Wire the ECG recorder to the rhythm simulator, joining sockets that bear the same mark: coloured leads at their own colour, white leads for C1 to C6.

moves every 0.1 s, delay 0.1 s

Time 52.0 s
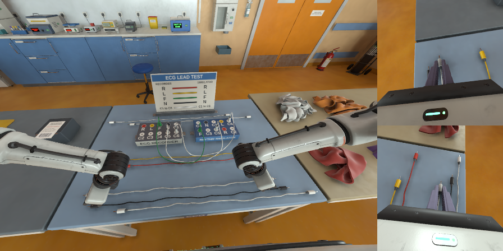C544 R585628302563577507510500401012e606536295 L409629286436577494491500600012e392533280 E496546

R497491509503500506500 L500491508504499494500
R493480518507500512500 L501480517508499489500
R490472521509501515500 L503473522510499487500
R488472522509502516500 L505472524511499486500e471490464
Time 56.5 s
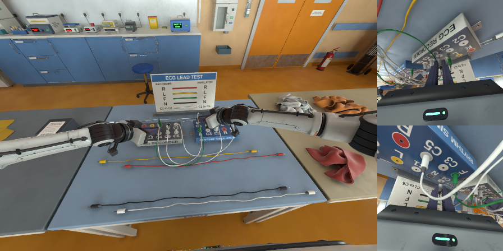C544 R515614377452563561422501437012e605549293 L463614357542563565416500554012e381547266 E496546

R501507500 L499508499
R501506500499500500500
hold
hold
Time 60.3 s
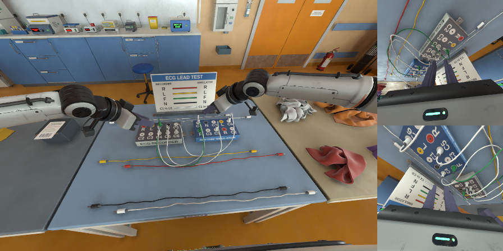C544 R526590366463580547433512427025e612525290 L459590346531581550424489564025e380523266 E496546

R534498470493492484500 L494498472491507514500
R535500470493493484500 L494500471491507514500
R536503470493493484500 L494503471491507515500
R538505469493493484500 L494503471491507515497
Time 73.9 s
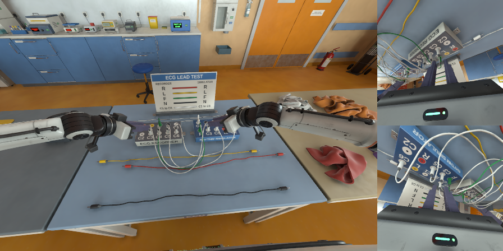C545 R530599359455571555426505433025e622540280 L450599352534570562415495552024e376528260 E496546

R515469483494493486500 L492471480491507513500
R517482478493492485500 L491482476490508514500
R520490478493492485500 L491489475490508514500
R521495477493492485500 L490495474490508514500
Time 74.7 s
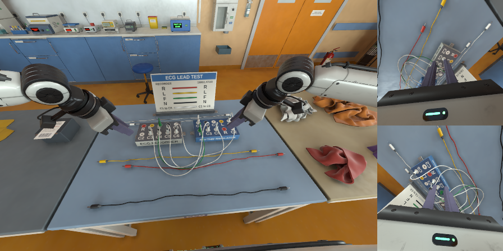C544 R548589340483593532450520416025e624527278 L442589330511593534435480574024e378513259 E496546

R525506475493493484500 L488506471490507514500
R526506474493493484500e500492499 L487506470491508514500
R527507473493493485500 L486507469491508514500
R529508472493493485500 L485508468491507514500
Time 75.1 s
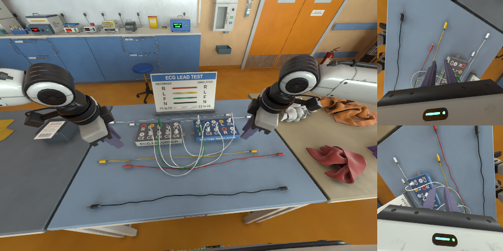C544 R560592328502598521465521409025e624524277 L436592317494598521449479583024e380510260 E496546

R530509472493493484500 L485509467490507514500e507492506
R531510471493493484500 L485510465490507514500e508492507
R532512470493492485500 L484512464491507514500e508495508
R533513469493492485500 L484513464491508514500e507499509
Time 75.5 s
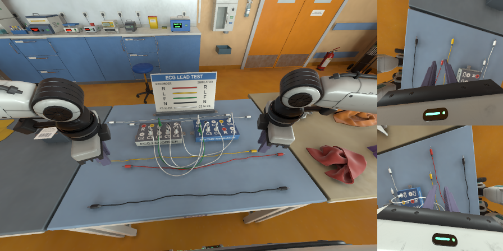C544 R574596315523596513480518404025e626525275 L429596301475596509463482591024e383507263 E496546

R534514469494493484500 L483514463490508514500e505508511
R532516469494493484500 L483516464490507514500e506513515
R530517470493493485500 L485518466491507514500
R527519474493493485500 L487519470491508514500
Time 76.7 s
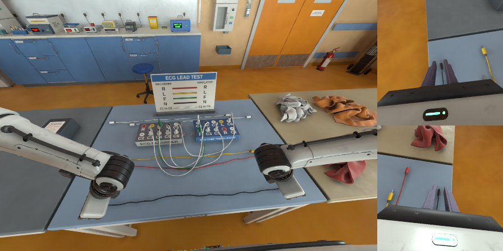C544 R595617293564577506509500400025e620535283 L418618277436577494491500600024e401522285 E496546

hold
hold
R499510500 L500510500
R498520499500501500500 L500520500499499500500
R499522499 L500522500e501520503
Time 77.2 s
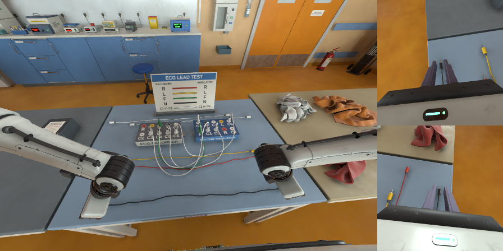C544 R595620293564577505508500400025e619537284 L418621277436577494490500600024e402525286 E496546

R500519500500501500500 L500518501e499523500
R499515500 L500514500e499516500
R499511500 L500511500e499510500
R500506500
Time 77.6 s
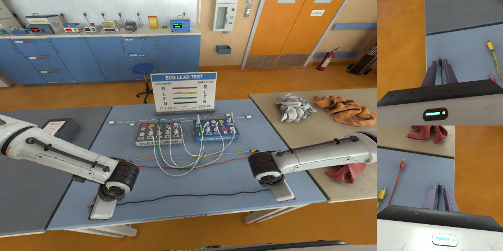C544 R595628293564576504507500400025e617541285 L418628277436577493490501599024e401532286 E496546

hold
L500501500500500500500
R500501500500500500476 L500501500500500500476
hold
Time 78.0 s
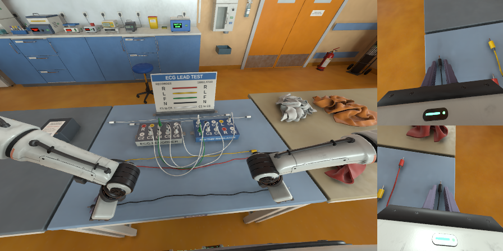C544 R595628293564576505507500400024e617541286 L418629277436576493490500599024e401533286 E496546

hold
hold
R501501500
hold
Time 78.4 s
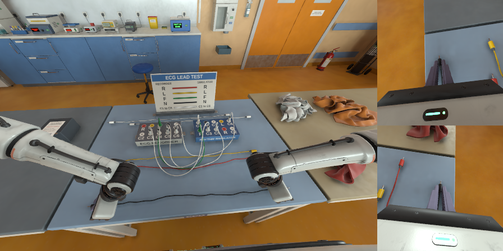C544 R594628293565576505507500400011e617541286 L419628277436577493490500599011e401532286 E496546

hold
hold
R499492512503500505500 L501492510503500496500
R497483524506501510500 L503483523506499491500
R494476531508501513500 L505476532509499488500
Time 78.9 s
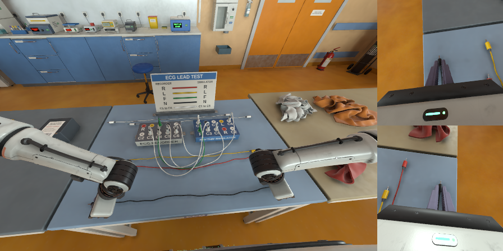C545 R594625298559581507506505400011e621537282 L419625282441581497489496599011e397528283 E496546

R492473535510501515500 L507473536511499487500e471485473
R488473535510502516500 L510474537511498487500e473490474
R484475532510502516500 L513476534511498487500
R480478529510503515500 L518477532512498486500
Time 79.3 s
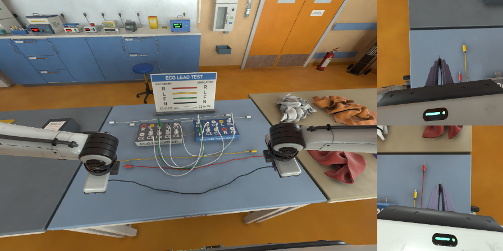C544 R588614313539590519500520402011e629531272 L423614298459591509484483597011e386522272 E496546

R476480525510504516500 L522479530512497486500
R472481523510504516500 L524481527511497486500
R471482522510504516500 L525482526511496485500
R469484520509504516500 L526483525511496485500
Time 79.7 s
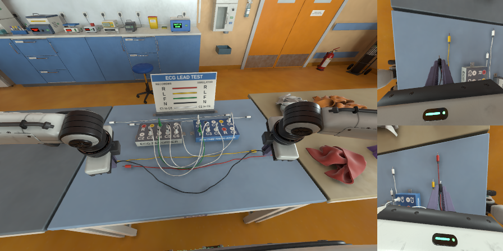C544 R577605323518594531488533406011e630530268 L434605310478595524474471592011e382520267 E496546

R468484519509505516500e499496500 L528484525511496485500
R468485519509505516500e500496500 L528485525510496485500
R468486520509505517500 L527485525510496485500
R469488521508505517500 L526487526510495485500
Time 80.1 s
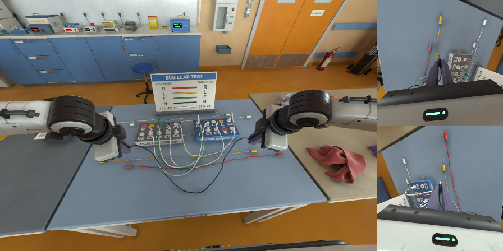C544 R563598332498591542471540413011e630528269 L446598321497593538461464585011e381521265 E496546

R470489523507505517500 L525489527510495485500
R471490525507506517500 L524490529509495484500e499504500
R473492525507507517500 L523492530508495484500
R473493526506507517500 L522493531508494484500
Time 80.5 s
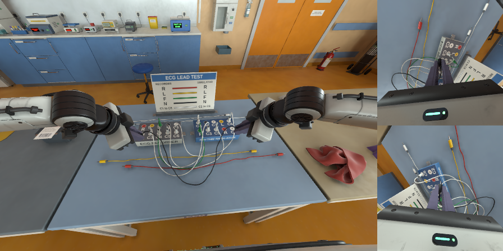C544 R550594342480583552453539421011e629530271 L456594334514585550446464576011e381523266 E496546

R475495528505507517500 L520495532508494484500
R476497529505507517500 L518497533507494484500
R477498530504508517500 L517498534506494484500
R478500531503508517500e491508512 L516500535506493484500
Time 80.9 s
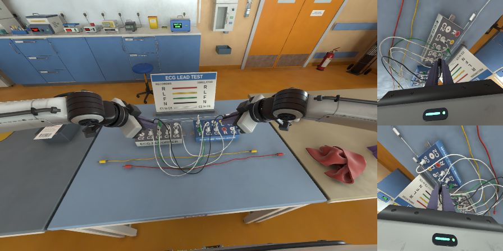C544 R539592355467572560436529429011e625534276 L465592348528575560431472567011e382529269 E496546

R479501531504508517500 L515501535506493483500e506517509
R480500531504508517500 L514501535506493483500
R481500530503507516500 L514499533506494484500
R484501526502506514500 L512501528505495487500
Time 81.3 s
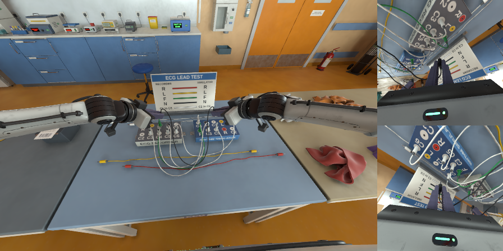C544 R529593369457560568422514438011e620539282 L471592364538561569419485557011e386537273 E496546

R488500520502505511500 L509501522503496490500
R495500510502503506500 L505500512502497494500
R499500503
hold
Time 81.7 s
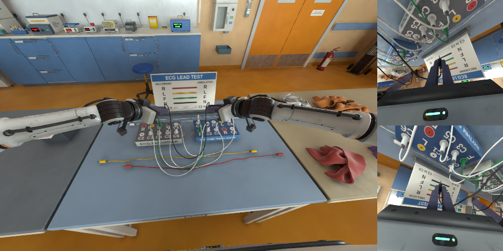C544 R526593374454554571419507442011e618544284 L474592370541555573416492553011e388542275 E496546

hold
hold
hold
hold
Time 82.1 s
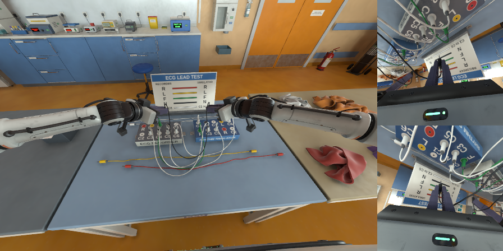C544 R526593374454554571419507442011e618544284 L474592370541555573416492553011e388542275 E496546

hold
hold
R500512504495500499500 L499512504495500500500
R499523508491501499500 L499524508491500500500
R499529509491501499500 L499530508491501499500e511496511
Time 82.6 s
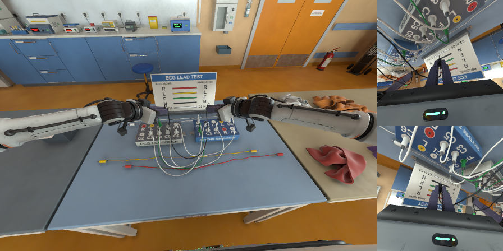C544 R526596375455558568418505442011e615543287 L473596371541558570416494554011e390541277 E496546

R500531506492500499500 L499532505493500499500
R501526503 L499527503496500500500
R501521500 L500521501
R500516499 L500515500
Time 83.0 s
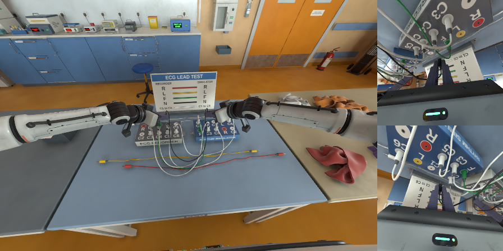C544 R526608377456564563418500442011e612546289 L473608373542564565416500555011e393543279 E496546

R500511500 L499511500
R500509500 L499510500
R500508500 L500509500
R500508500 L500509499
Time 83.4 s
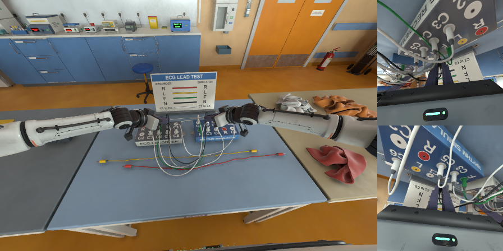C544 R526613377456564563418500442011e611548289 L473613373542564565416500555011e394546279 E496546

R500509500e497501502 L499509499
R500508500 L499508500
hold
hold
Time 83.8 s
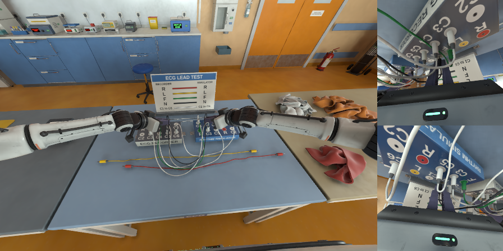C544 R526615378456563563418501442011e611549289 L473615373542563565416500555011e394548279 E496546

hold
R501508500498500499500 L499508500
R501512499 L499512500498500501500
R501516499497500498500 L499515500
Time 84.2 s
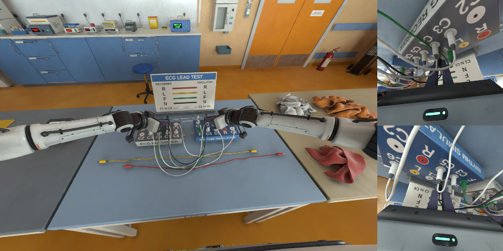C544 R526615378455563563418500442010e611549290 L473615373542563565416500555011e394548280 E496546

R501519499 L498518499497499502500
R501519499 L498518499
R501514499 L498514499
R501507499497501499500 L499506500498500501500
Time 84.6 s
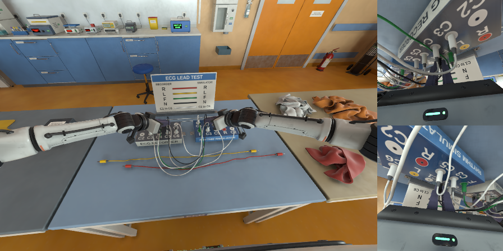C544 R526616378455563563419501442011e610550290 L473617374542563565416499554011e394549280 E496546

R501501500498501499500 L499500500499500500500
R500500500 L499499501
R500499500500500500500 L499498501
hold
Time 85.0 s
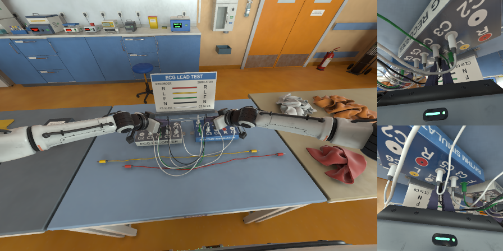C544 R526616377456564563418500443010e611549289 L473616373542564565416500554011e394548279 E496546

R500499500500500500500
hold
R500500500 L499499500
L499500501
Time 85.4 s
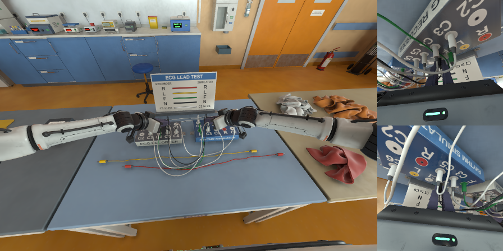C544 R526616377456564563418500443010e610549289 L473617373542564565416500554011e394548279 E496546

R500501500
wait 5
R500502500
hold
hold
R500502500500500500514 L499500501500500500513
hold
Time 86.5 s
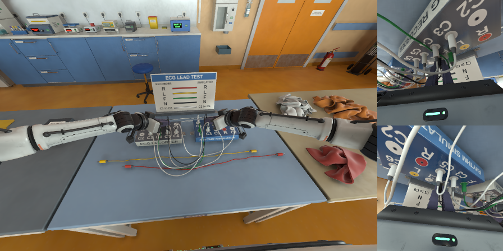C544 R526616378456564563418500443010e611550289 L473617373542564564416500554011e394548280 E496546

hold
hold
hold
hold
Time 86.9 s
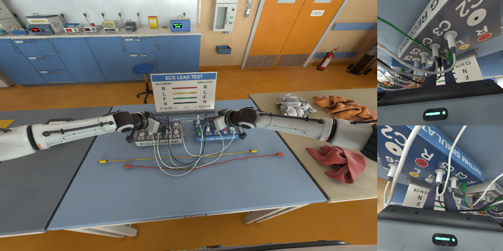C544 R526617377456564563418500443024e611550289 L473616373542564564416500554024e394548279 E496546

R500495499 L500496498
R502488497 L499489496
R503479496499499498500 L497479495500501502500e494481499
R503471495498497496500 L496472494498502504500e495470501
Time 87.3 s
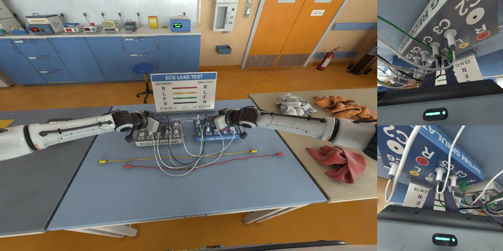C545 R527613376456564563418500442024e612547288 L472613372542564564416500555024e393544279 E496546

R505465494496496493500 L495465494496503507500e497463502
R508459493495495490500e501464503 L494459493494505509500e501461502
R510460492494493488500 L493460492493506511500
R514468493494492486500 L489469491492506513500
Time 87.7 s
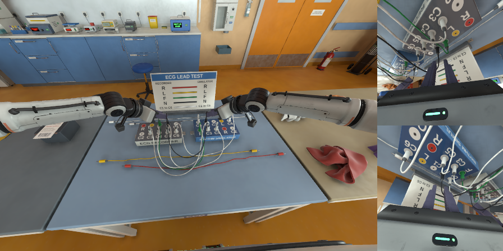C545 R530597374461573556423507437024e613532289 L470596369537572558420494559024e392528279 E496546

R518482495493492485500 L487482491491507514500
R521490497492492485500 L486489493491507514500
R522495497493492485500 L484495493491507514500
R523498497493492485500 L484498493491507514500
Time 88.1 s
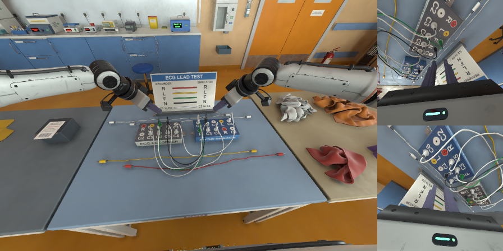C545 R538589372472586544434516427024e611525291 L464589365526586544428486568024e396521281 E496546

R524501498493492485500 L483501494492507514500
R525503499493492485500 L482502495492507514500
R525503499493492485500e488491507 L482503495492507514500
R525503499493493485500e487491507 L482503494492506514500
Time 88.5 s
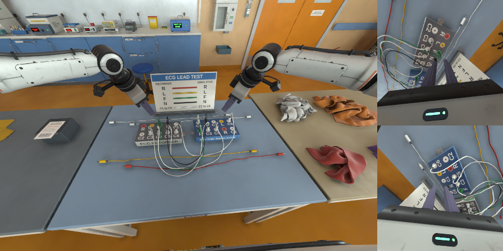C544 R549590371488594532448521417024e606522294 L456589363511595531440482578024e402518285 E496546

R526503499493493485500e487493507 L481503494492506514500
R526503499493492485500 L481503494491507514500
R526503499494492485500 L481503494491507514500
R527503499494492485500 L481503494492507514500
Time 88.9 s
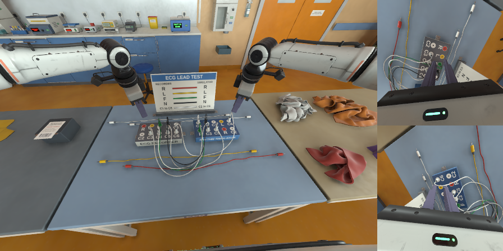C544 R560591370506598521464522409024e601520297 L448591360494598518453481586024e409516288 E496546

R528503499493492485500 L480503495492507514500e518496507
R528503499493492485500 L480503495492506514500
R528502499493492485500 L480502494492506514500
R528502499493492485500 L480502494492507514500
